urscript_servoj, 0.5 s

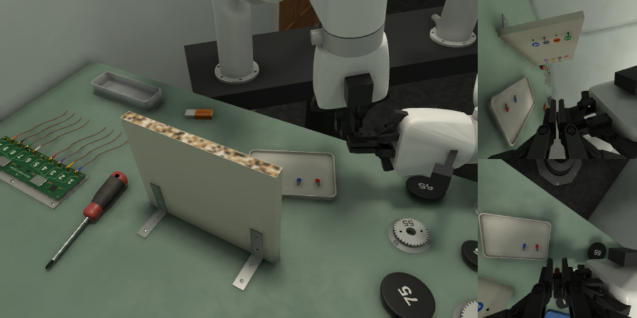R joints -56 29 74 108 -21 66 -145, 558 -233 938, -7 14 -99, 17 98 13, 13. L joints 24 61 8 65 94 73 -48, 593 -218 917, -21 -98 0, -17 4 98, 3. Camera 997 -475 1339, -70 10 -71, 19 98 -6
servoj([-0.9810, 0.5105, 1.2953, 1.8832, -0.3650, 1.1587, -2.5359]) # right
rq_move(218) # right
servoj([0.4275, 1.0693, 0.1482, 1.1397, 1.6433, 1.2671, -0.8406]) # left
rq_move(245) # left

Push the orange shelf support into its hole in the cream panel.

servoj([-1.5173, 0.2609, 1.7442, 2.2893, -0.4321, 0.6234, -2.4303]) # right
servoj([0.4280, 1.0690, 0.1486, 1.1401, 1.6439, 1.2653, -0.8411]) # left
rq_move(255) # left
